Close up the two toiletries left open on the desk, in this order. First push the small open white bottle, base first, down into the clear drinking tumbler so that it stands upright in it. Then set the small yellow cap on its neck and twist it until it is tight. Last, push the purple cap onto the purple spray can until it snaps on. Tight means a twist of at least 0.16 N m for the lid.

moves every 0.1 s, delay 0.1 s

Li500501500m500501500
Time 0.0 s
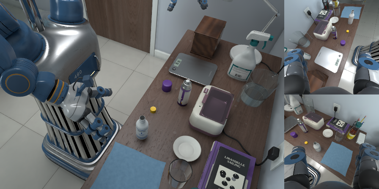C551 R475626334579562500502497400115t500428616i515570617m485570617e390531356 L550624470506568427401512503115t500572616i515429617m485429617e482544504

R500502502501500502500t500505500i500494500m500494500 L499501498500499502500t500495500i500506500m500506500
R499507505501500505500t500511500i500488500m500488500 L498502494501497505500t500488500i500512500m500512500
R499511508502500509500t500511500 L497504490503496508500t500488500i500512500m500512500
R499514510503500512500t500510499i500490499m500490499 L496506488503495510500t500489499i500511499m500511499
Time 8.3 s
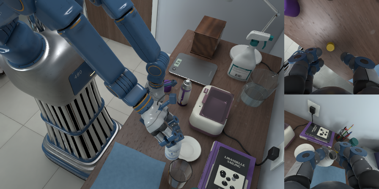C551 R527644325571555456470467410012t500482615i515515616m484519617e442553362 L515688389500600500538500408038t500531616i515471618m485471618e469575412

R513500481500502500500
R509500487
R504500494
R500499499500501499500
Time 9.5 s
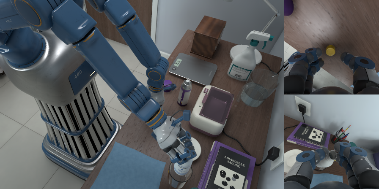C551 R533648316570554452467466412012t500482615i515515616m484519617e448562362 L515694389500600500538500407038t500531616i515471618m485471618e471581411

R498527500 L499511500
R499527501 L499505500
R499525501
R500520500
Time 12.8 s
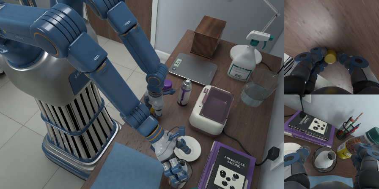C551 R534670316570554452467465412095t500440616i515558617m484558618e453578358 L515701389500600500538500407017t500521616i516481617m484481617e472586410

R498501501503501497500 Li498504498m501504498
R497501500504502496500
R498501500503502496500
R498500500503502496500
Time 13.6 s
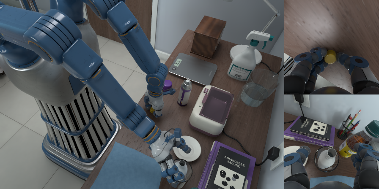C551 R532670316572551453461475412095t500440616i515558617m484558618e450579353 L515701389500600500538500407017t500521616i515481617m484481617e472586411

R498500501503502496500 L500498500
R498500501504502496500 L500493500i499504499m502503499
R498500500504501496500 L500486501
R498500500503501496500 L500478501
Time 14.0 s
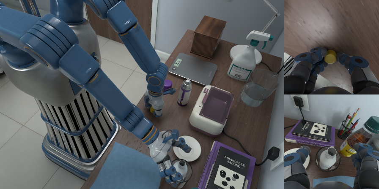C551 R532671316574549454456483412095t500440616i515558617m484558618e448581350 L515700389500600500538500408017t500521616i515481617m484481617e472585411

R498500500503502496500 L501470500
R498500501503502496500 L505463500
R498500501503502496500 L508457500
R498500501503502496500 L511452499
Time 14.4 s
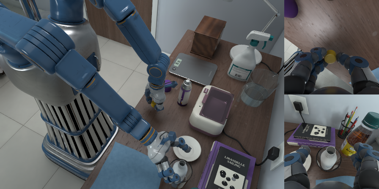C551 R531671316576546454453490412095t500440616i515558617m484558618e446582348 L516688389500600500538500408017t500521616i515481618m485481617e470575412

R498501500503501496500 L513449499
R498501500503501496500 L513448500500500499500
R498501500503502496500 L512449500
R499505500 L511455500
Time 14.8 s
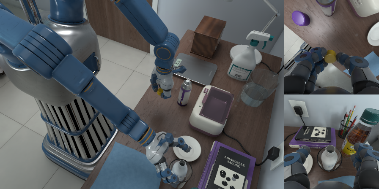C551 R530671316578544455451497413095t500440616i515558617m484558618e445583345 L522666389501600500538500408017t500521616i515481618m485481617e467563416

R501511500 L510462500
R502518499 L508470499
R502524499 L505477499
R502525498e506525502 L503487500
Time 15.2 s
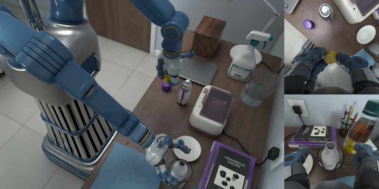C551 R531676316578543454450500414095t500440616i515558617m484558618e445589345 L526649389501600500538500408017t500520615i516481618m485481617e465556420

R502524499e505525502
R501520500e504521502
R500515500e501514501
R499506500e501506501 Li496503498
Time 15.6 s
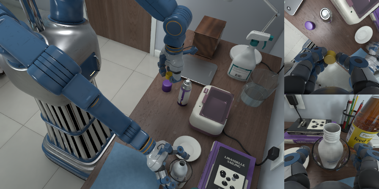C551 R532686316578543454450500414095t500440616i515558617m484558618e447599346 L527646389501600500538500408016t500520615i516482618m484481617e465555420

L499499500
hold
R500500500
Lm504504499
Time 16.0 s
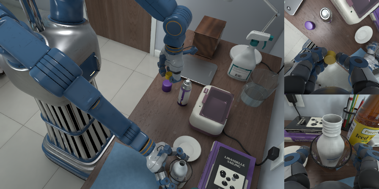C551 R531689316578543454450499414095t500440616i515558617m484558618e447600346 L527646389501600500538500408016t500520615i516482617m484481617e465555420

hold
hold
Rt500503500i500497500m500498500
Rt500508500i500491500m500492500
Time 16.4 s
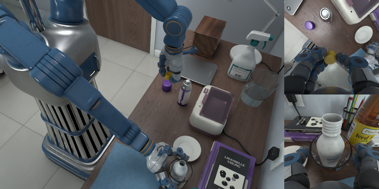C551 R531689316578543454450499414095t500440616i515558617m484558618e448600346 L527646389501600500538500408016t500520615i516482617m484481618e465555420

Rt500511500i500488500m500489500
Rt500511500i500488500m500489500
Rt500511500i500488500m500489500
Rt500499500i500489500m500489500
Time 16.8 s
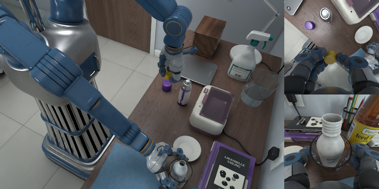C551 R531689316578543454450499414078t500449616i515549617m484550618e448600346 L527646389501600500538500408016t500520615i516482617m484481618e465555420

Rt500503500i500497500m500499500 Li495503499m505504498
Rt500511499i500492499m500496499
Rt500520497i500488498m500492498
Rt500521497i500486498m500490498
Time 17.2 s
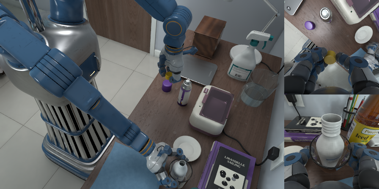C551 R531689316578543454450500414073t500449616i515546618m484544618e448600346 L527646389501600500538500408016t500520615i516482617m484481618e465555420

R499498500t500521496i500483497m500487498
R499493500t500521496i500482497
R499487500
R499481502500499499500m501487498
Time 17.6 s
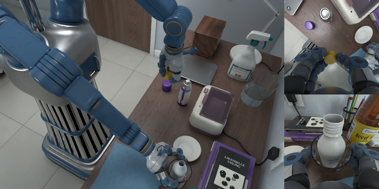C551 R531689316578543454450500414070t500452616i515546617m484544617e447600346 L527646389501600500538500408016t500520615i516482617m484481618e465555420

R496478507500498499500
R491478515500496500500
R487479524500494500500
R483481529500492500500
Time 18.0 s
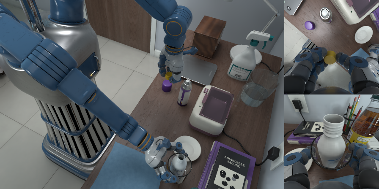C551 R530680319580543457453500412070t500452616i515546617m484544617e446591344 L527646389501600500538500408016t500520615i516482617m484481618e465555420

R481483532500491500500
R480488533500490500500
R481495533500490500500
R481503533500491499500e499497500
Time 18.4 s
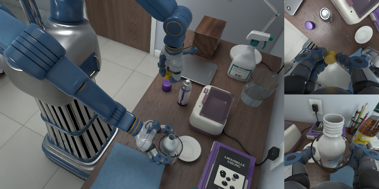C551 R522673332584543468464500407070t500452616i515546617m484544617e442581343 L527646389501600500538500408016t500520615i516482617m484481618e465555420

R481508534500491499500
R481514534500490500500
R481517531500491500500
R485519524500493500500
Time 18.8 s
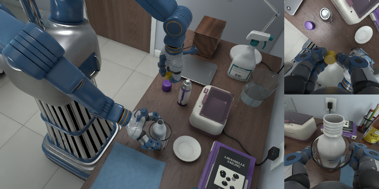C551 R514677347588543480478500402070t500452616i515546617m484544617e442582343 L527646389501600500538500408016t500520615i516482617m484481618e465555420

R490519516500495500500
R495519508
R498516503
R499511501
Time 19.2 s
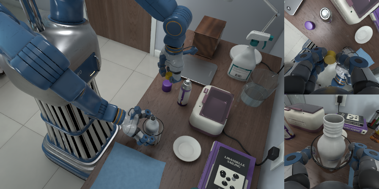C551 R510686354589543487485500401070t500452616i515546617m484544617e443590342 L527646389501600500538500408016t500520615i516482617m484481618e465555420

R500506500
hold
hold
hold
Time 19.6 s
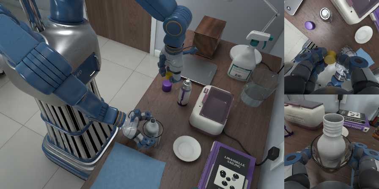C551 R510689355590542487485500401070t500452616i516546617m485544617e444593342 L527646389501600500538500408016t500520615i516482617m484481618e465555420

R499501500t500514498i500487498m501490499
Rt500504500i500496500m500497500
R499500500t500499500i500501500m500501500
Rt500499500
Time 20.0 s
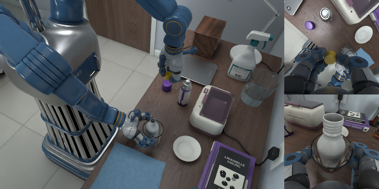C551 R510689354590542487485500401071t500452616i516546617m485544617e444593342 L527646389501600500538500408016t500520615i516482617m484481618e465555420

Rt500499500i500502500m500502500
R500500501t500498500i500502500m500503500
Rt500494500i499506500m500509500
Rt500491500i499509500m500510500
Rt500494500i499507500m500508500
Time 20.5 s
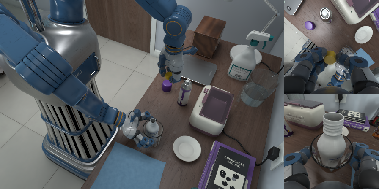C551 R510689355589543487485500401078t500448616i516549617m485548617e444593342 L527646389501600500538500408016t500520615i516482617m484481618e465555420

Rt500497500i500504500
Ri500501500
hold
R500499500
R499498500501500499500
R499497500501501497500 L499500498500499500500
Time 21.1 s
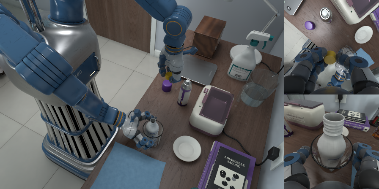C551 R510689355589543487485500401090t500443616i515556618m485555617e444593342 L527646389501600500538500408016t500520615i516482617m484481618e465555420

R499497500502501495500 L495502491500497500500
R499496501503501493500 L492504482500494500500
R499495500503502491500 L488506473500491500500
R499494501504502490500 L486507466500488501500i496502499m505505497
